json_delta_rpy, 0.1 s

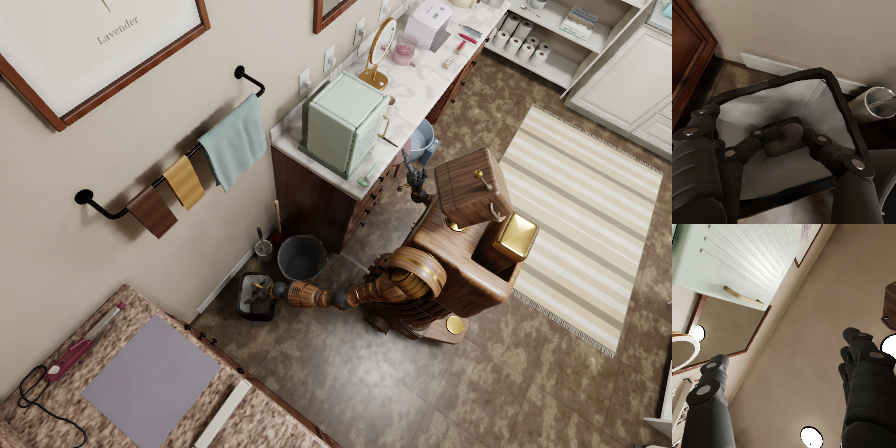R 314 -254 928, 44 9 90, -75 58 31, 126, tips 0 -75 145, 23 74 147, 0 74 147, -23 74 147. L 633 493 327, 56 17 -81, 23 -97 -5, 21, tips 0 29 145, 23 -78 145, 0 -10 145, -23 -78 145. Camera 197 712 2105, 16 -40 -90, -82 -56 10

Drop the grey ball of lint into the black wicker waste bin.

{"left": {"position": {"x": 0.0, "y": -0.3, "z": -0.6}, "grip": 0.05, "thumb": {"thumb_x": 0.0, "thumb_y": 2.7, "thumb_z": 0.5}, "middle": {"middle_x": 0.0, "middle_y": -3.3, "middle_z": 1.5}}}
